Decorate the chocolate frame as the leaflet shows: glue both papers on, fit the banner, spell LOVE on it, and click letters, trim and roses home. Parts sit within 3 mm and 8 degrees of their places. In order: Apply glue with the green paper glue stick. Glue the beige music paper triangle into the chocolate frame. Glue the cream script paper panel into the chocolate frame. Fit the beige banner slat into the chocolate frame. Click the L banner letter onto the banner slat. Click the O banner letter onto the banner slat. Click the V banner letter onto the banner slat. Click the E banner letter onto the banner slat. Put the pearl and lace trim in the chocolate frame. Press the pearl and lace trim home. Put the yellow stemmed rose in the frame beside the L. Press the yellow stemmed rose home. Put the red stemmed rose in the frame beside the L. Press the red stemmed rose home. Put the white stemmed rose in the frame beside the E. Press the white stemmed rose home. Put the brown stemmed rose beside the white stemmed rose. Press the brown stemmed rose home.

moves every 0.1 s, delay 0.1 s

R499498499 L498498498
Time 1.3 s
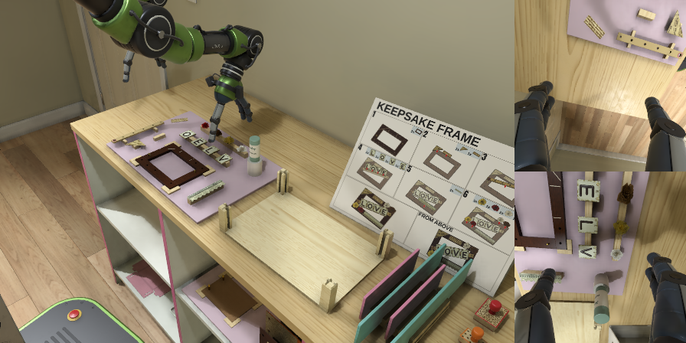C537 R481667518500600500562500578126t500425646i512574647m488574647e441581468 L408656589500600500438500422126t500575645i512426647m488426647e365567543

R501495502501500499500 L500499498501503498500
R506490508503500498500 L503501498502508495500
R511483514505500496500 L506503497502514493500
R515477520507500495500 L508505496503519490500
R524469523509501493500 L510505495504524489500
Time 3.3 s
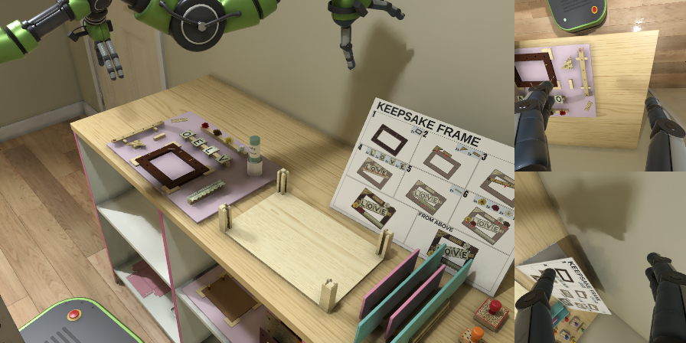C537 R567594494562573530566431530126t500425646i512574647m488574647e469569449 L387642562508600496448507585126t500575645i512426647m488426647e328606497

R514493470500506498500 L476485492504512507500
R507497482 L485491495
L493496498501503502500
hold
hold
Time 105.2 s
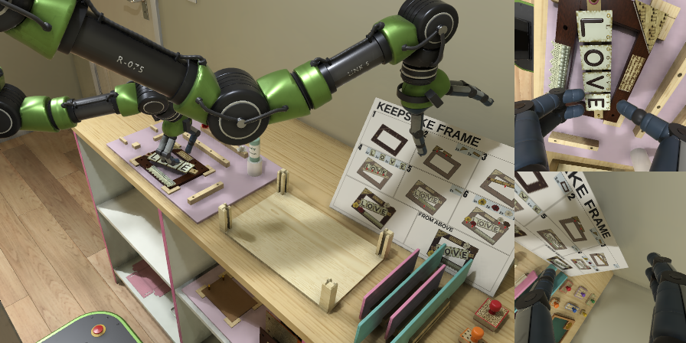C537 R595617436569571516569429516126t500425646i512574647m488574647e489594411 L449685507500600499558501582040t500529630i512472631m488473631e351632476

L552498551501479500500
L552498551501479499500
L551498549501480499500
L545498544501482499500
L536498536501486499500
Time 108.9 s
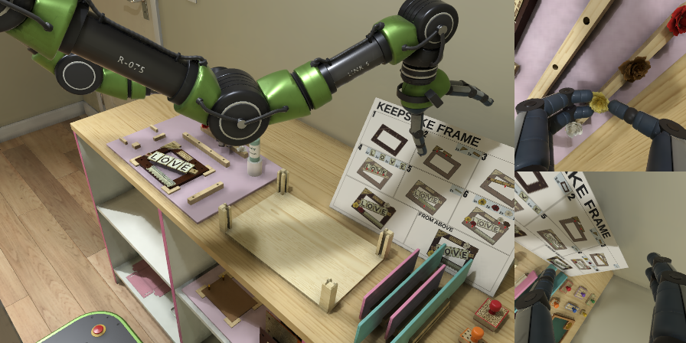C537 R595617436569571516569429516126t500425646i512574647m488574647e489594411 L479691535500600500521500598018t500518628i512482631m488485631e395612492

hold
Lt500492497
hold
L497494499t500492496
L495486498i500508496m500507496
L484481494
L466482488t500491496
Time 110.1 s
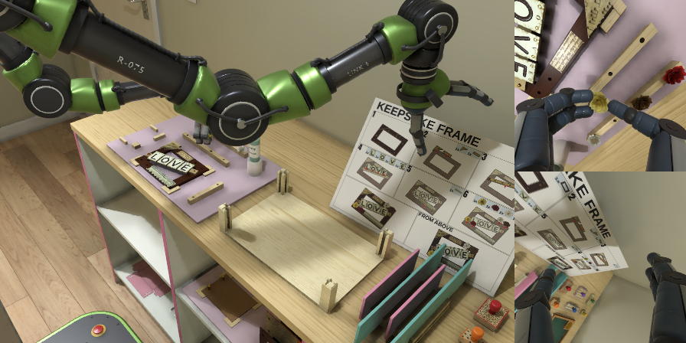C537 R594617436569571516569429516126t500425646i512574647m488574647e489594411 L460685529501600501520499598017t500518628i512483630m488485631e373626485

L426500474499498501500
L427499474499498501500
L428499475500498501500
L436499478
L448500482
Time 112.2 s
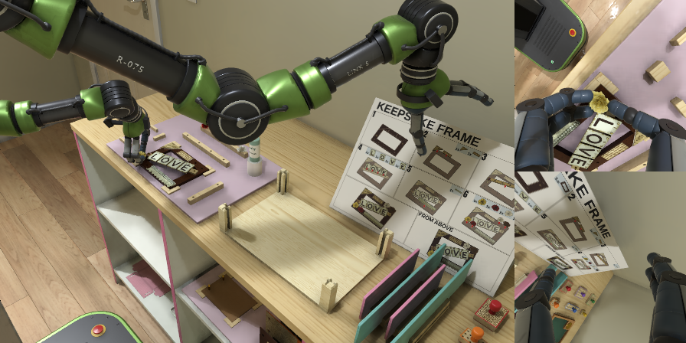C537 R594617436569571516569429516126t500425646i512574647m488574647e489594411 L416691514500600500516500599017t500518628i512483630m488485631e330632471

hold
hold
Lt500494498i500506498m500507496
Lt500498499i500502499m500502498
Lt500501500i500499500m500499500
Lt500502500i500498500m500498500
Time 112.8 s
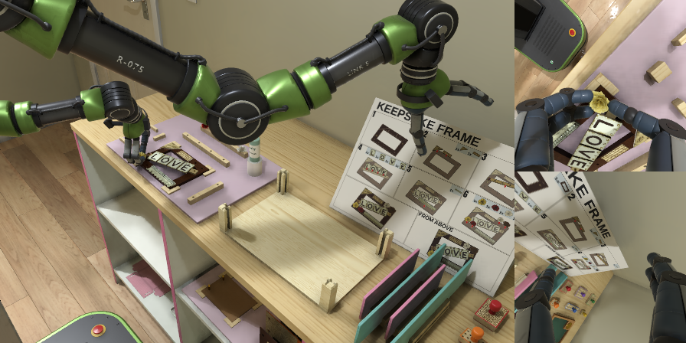C537 R595617436569571516569429516126t500425646i512574647m488574647e489594411 L416692514500600501516499599018t500519629i512483631m488485631e330632471

Lt500503500i500497500m500497500
Lt500504500i500496500m500495500
Lt500507500i500492500m500490500
hold
hold
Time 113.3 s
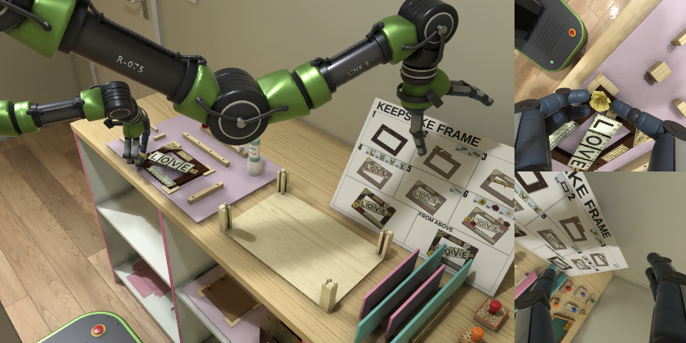C537 R595617436569571516569429516126t500425646i512574647m488574647e489594411 L416692514500600501516499599029t500524629i512477631m488478631e330632471

Lm500498500
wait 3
L499499500
L499498500
L499495500
L499491499
L499488499
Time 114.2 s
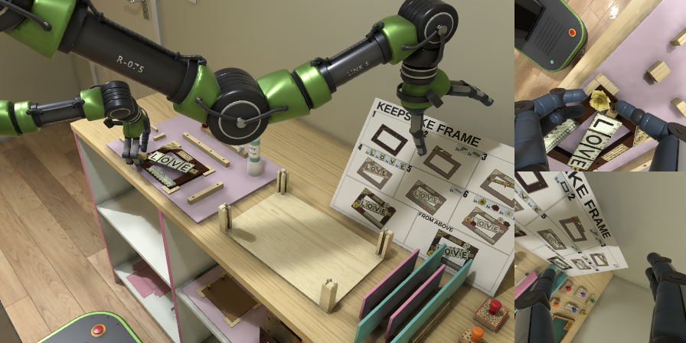C537 R595617436569571516569429516126t500425646i512574647m488574647e489594411 L416691514500600501516499599038t500528629i512473631m488473631e330632471

L498487498
L497490491
L496494484
L496499481
L496502484
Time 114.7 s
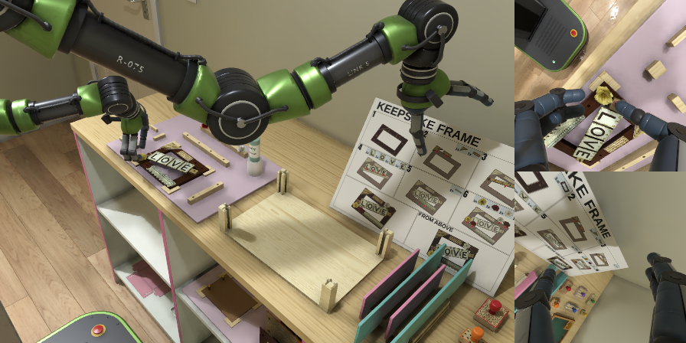C537 R595617436569571516569429516126t500425646i512574647m488574647e489594411 L415687512500600501516499599038t500528629i512473631m488473631e329632471

L496505489
L498507494
hold
hold
hold
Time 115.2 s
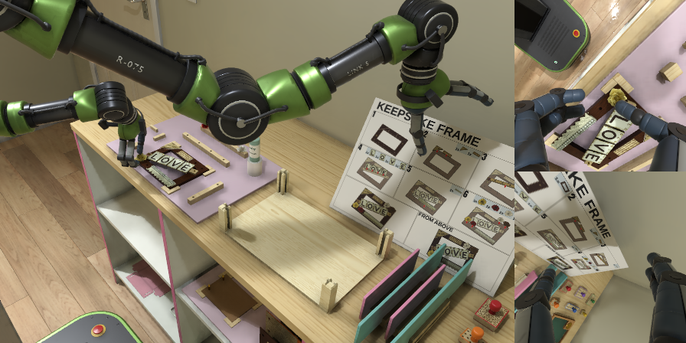C537 R594617436569571516569429516126t500425646i512574647m488574647e489594411 L415689508500600501516499599038t500528629i512473631m488473631e327632471

L500495501t500502501i500499500m500499500
L503489504
L512487515
L522489527
L532494539
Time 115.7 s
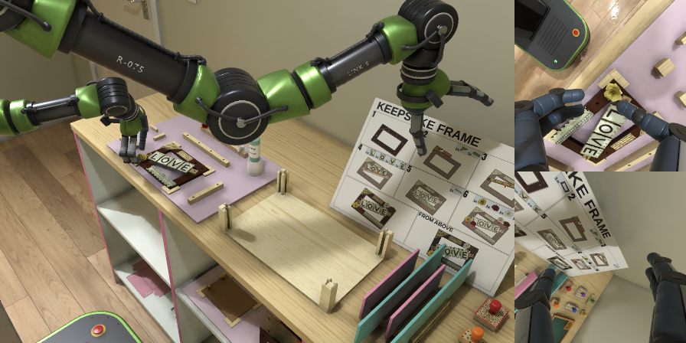C537 R595617436569571516569429516126t500425646i512574647m488574647e489594411 L417686510500600501516499599040t500529630i512472631m488472631e329632472

L538497547
L541498550500500500500
L542498551
L543498552
L543498552
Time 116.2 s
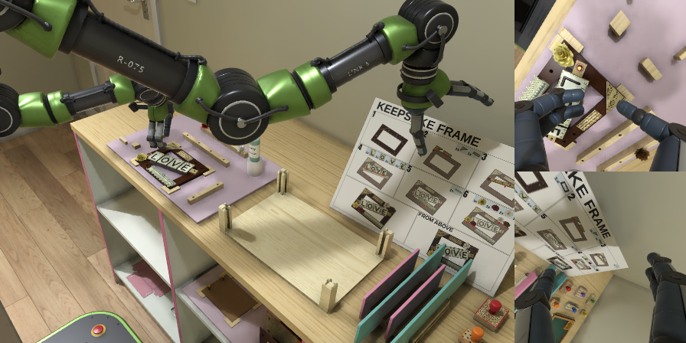C537 R595617436569571516569429516126t500425646i512574647m488574647e489594411 L433685528500600500516500599041t500530630i512472631m488472631e347632477

L543499552
L542499551
L541499550
L538498546
L531498538
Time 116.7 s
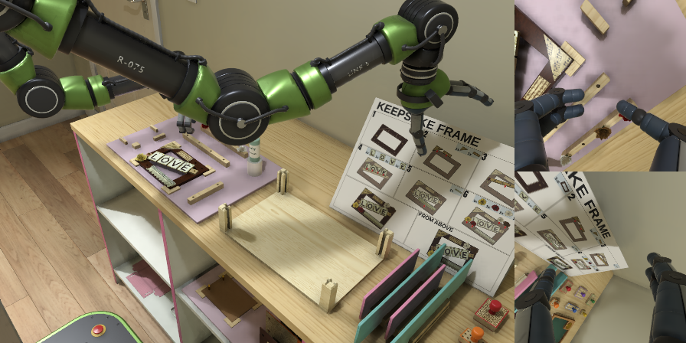C537 R595617436569571516569429516126t500425646i512574647m488574647e489594411 L451685548499600500516500599041t500530630i512472631m488472631e369627489

L523498528
L513498517
hold
hold
L499499501
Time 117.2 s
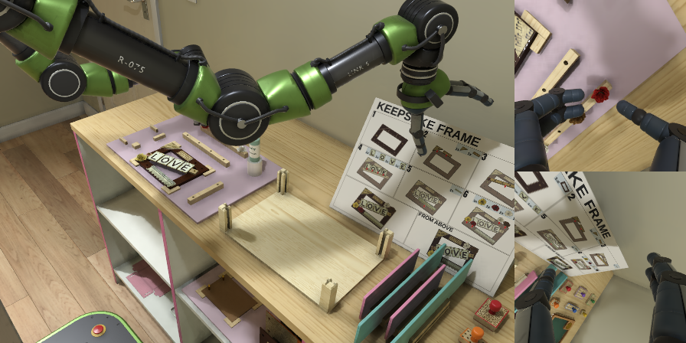C537 R595617436569571516569429516126t500425646i512574647m488574647e489594411 L459685557500600500516500599041t500530630i512472631m488472631e380620497

hold
hold
L499507500
L498513500
L498517500
L498515500
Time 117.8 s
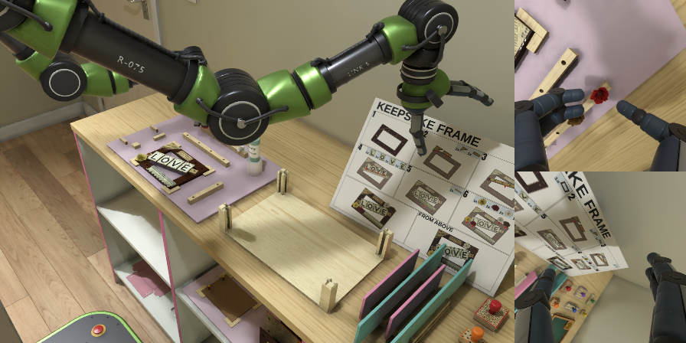C537 R595617436569571516569429516126t500425646i512574647m488574647e489594411 L459687558500600500516500599041t500530630i512472631m488472631e381620498

L499510500
hold
hold
hold
L498500500
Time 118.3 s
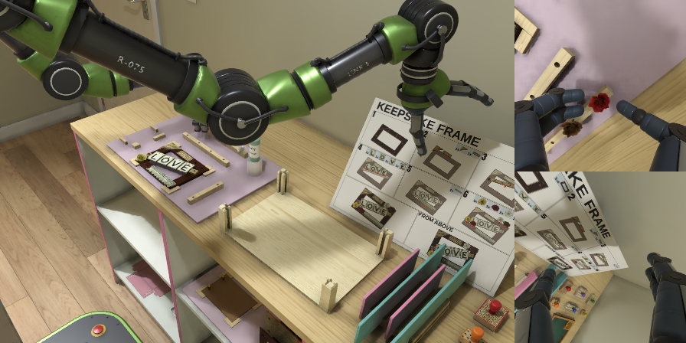C537 R595617436569571516569429516126t500425646i512574647m488574647e489594411 L459691558500600500516500599041t500530630i512472631m488472631e381619498

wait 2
Lt500496500i500504500m500505500
Lt500495500i500505500
Lt500495500i500505500m500505500
Lt500495500i500505500m500505500
Lt500495500i500505500m500505500
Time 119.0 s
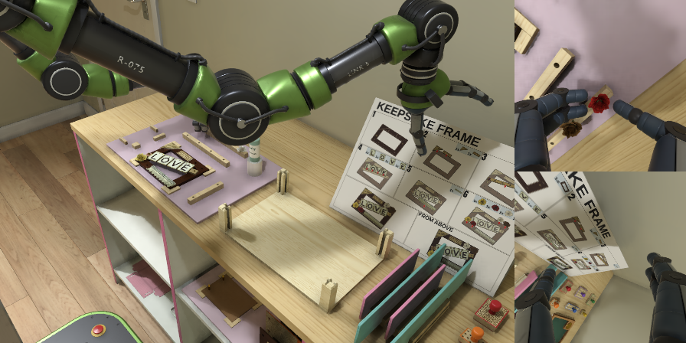C537 R595617436569571516569429516126t500425646i512574647m488574647e489594411 L459691558500600500516500599031t500525630i512477631m488477631e381619498

Lt500495500i500505500m500505500
Lt500495500i500505500m500505500
Lt500500499i500505500m500500499
Lt500501500i500505500
Li500505500
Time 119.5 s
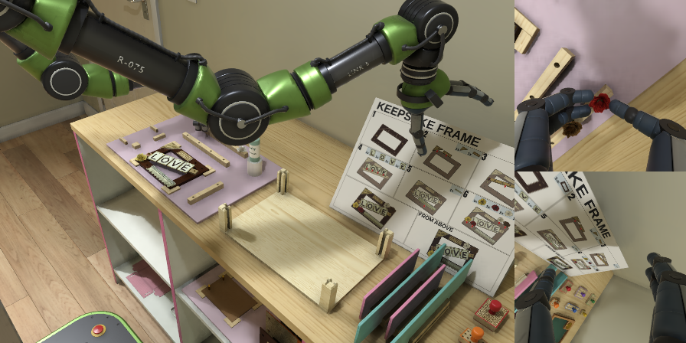C537 R595617436569571516569429516126t500425646i512574647m488574647e489594411 L459691558500600500516500599021t500520629i512484631m488481631e381619498

Li500500499
Lt500495498i500502498m500503499
Lt500493497i500503498m500505499
Lt500495497i500503499m500504499
Lt500496498i500504498m500504499
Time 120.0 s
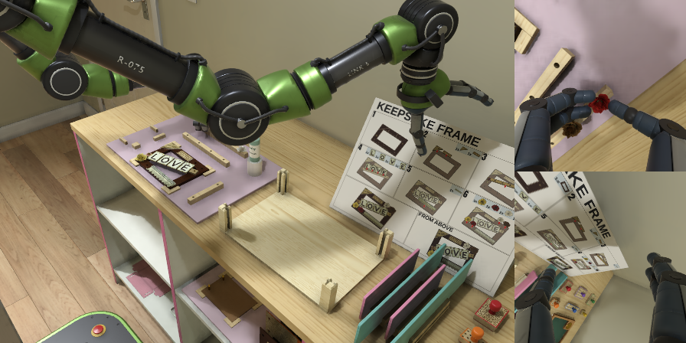C537 R595617436569571516569429516126t500425646i512574647m488574647e489594411 L459691558500600500516500599018t500518629i512486630m488482630e381619498

Lt500496498i500505498m500505498
Lt500495498i500505497
Li500506497m500506498
Lt500494498
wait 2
L497491498t500494497i500507497m500507497
L495483494
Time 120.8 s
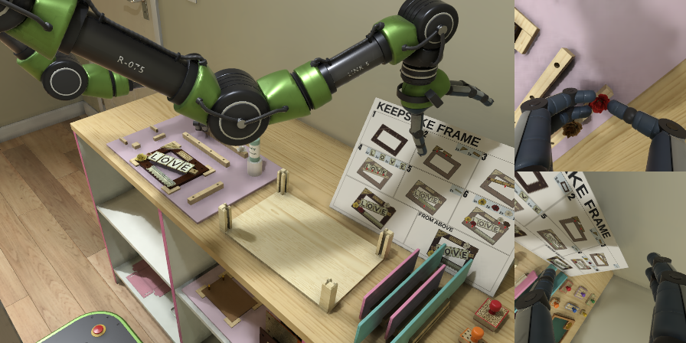C537 R595617436569571516569429516126t500425646i512574647m488574647e489594411 L459691558500600500516500599017t500518628i512486631m488482630e381619498

L486481481t500493497i500507496m500508497
L476484467499499500500
L466490453i500507496
L460494445t500492496i500508495m500509496
L457498440500499500500
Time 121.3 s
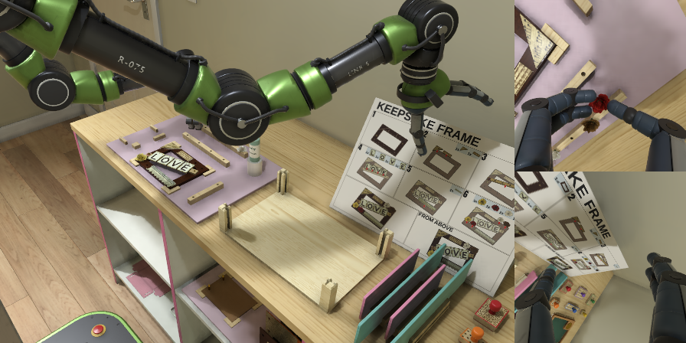C537 R595617436569571516569429516126t500425646i512574647m488574647e489594411 L453685550500600500515500599016t500517628i512487631m488482630e373625492

L456499439
L457500439
L457500440
L458500441499499500500
L460500444
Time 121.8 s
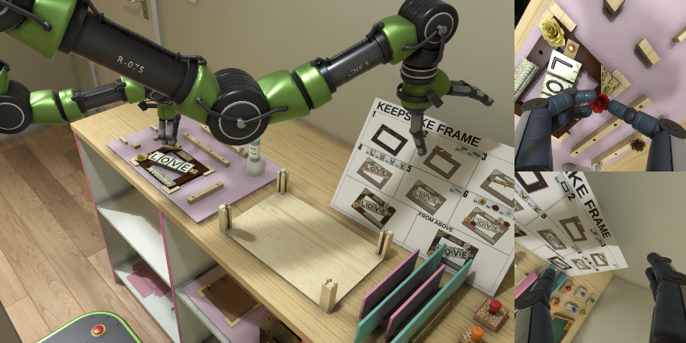C537 R595617436569571516569429516126t500425646i512574647m488574647e489594411 L436685526501600501514499599016t500517628i512487631m488483630e351632478

L466500453
L474500465
L484500479
hold
L496500496
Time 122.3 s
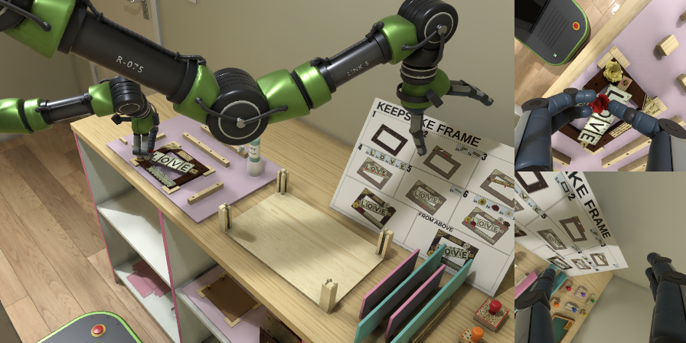C537 R594616436569571516569429516126t500425646i512574647m488574647e489594411 L423685508501600500514500599016t500517628i512487631m488483630e336633473

hold
hold
hold
hold
L497507500500499501500t500493497m500509495
L495514500
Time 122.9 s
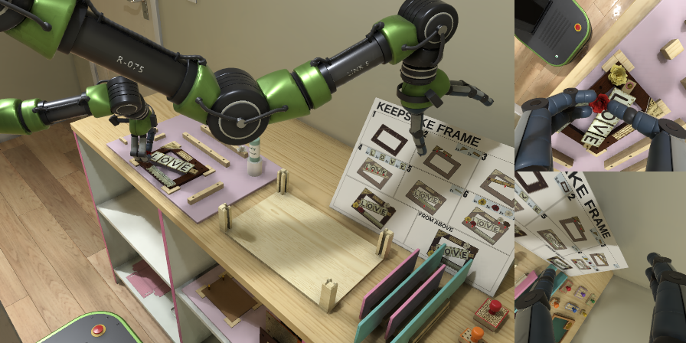C537 R594617436569571516569429516126t500425646i512574647m488574647e489594411 L423685507500600500514500599016t500517628i512487631m488483630e335633473

L494516500
L495514500
L496510500
L497508500
L498505500
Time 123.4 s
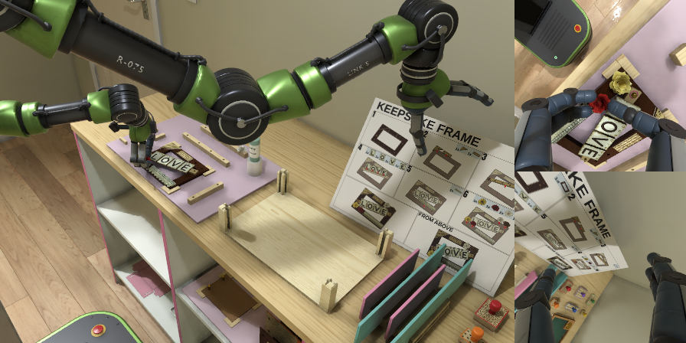C537 R595617436569571516569429516126t500425646i512574647m488574647e489594411 L421691507499600500513500599016t500517628i512487631m488483630e334633473

hold
hold
hold
Lt500495498i500506496m500507496
Lt500498500i500502499m500503499
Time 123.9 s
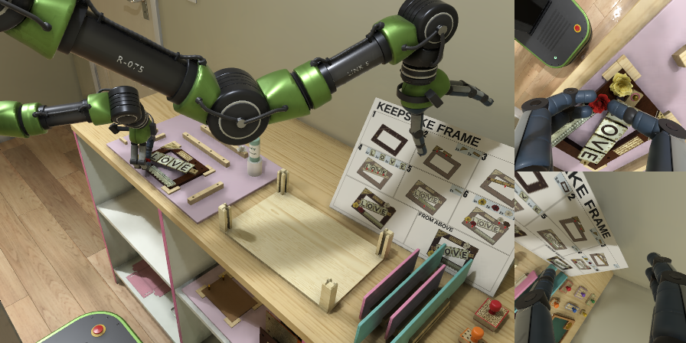C537 R595617436569571516569429516126t500425646i512574647m488574647e489594411 L421692507499600500513500599016t500517628i512487631m488483630e334633473

Lt500501500i500499500m500499500
Lt500502500i500498500m500498500
Lt500503500i500496500m500497500
Lt500505500i500495500m500496500
Lt500508501i500489500m500493500
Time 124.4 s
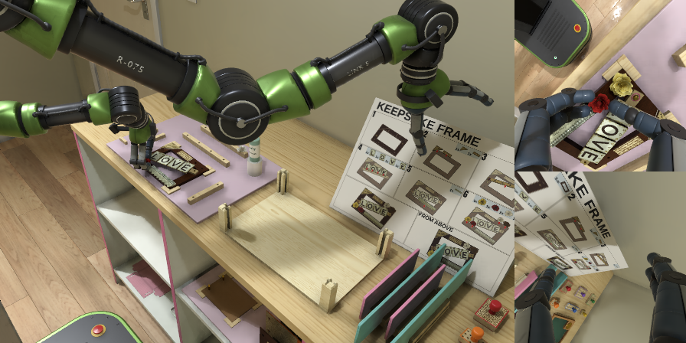C537 R595617436569571516569429516126t500425646i512574647m488574647e489594411 L421691507499600500513500599021t500520628i512484631m488480631e334633473

Lt500509501i500492500m500496500
hold
Lt500503501
Lt500502501
hold
Lt500502502
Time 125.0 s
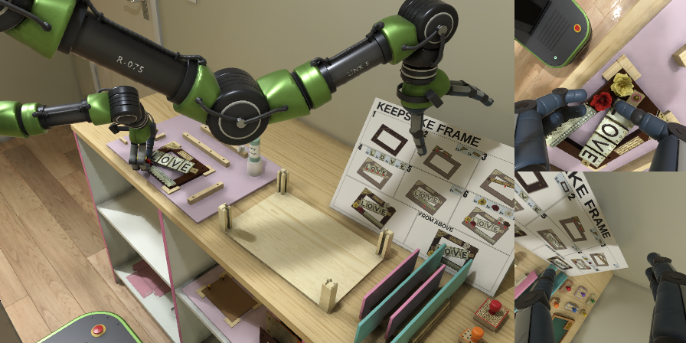C537 R595617436569571516569429516126t500425646i512574647m488574647e489594411 L421691507499600500513500599035t500527629i512475631m488475631e334633473

hold
L499499501t500501502
L499496501
L499493501
L499490500
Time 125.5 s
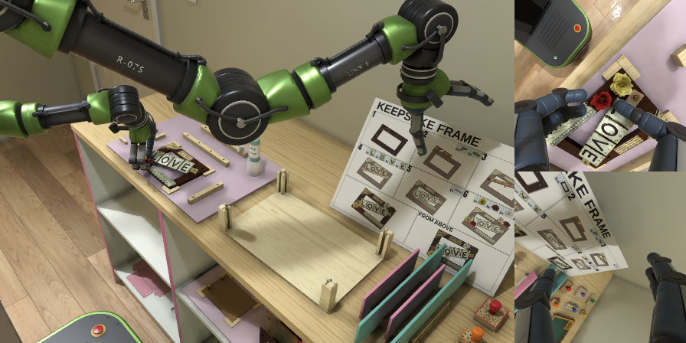C537 R595617436569571516569429516126t500425646i512574647m488574647e489594411 L421691507499600500513500599035t500528630i512475631m488475631e334633473

L498489498t500499499
L497491492t500498499
L496495485t500498499
L496499483
L497502485
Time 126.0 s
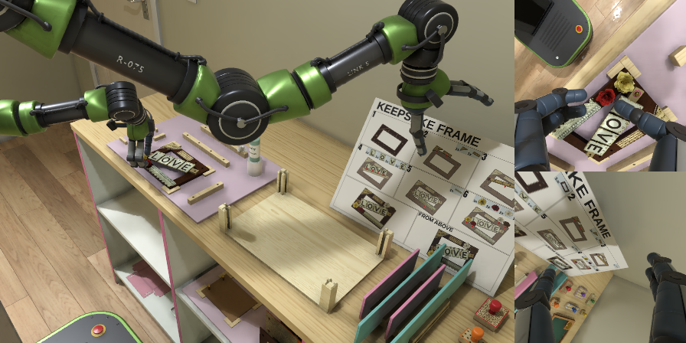C537 R595617436569571516569429516126t500425646i512574647m488574647e489594411 L421688505499600500513500599034t500526630i512475631m488475631e333633473

L498505491
L498507495
hold
hold
L498503499500500500500
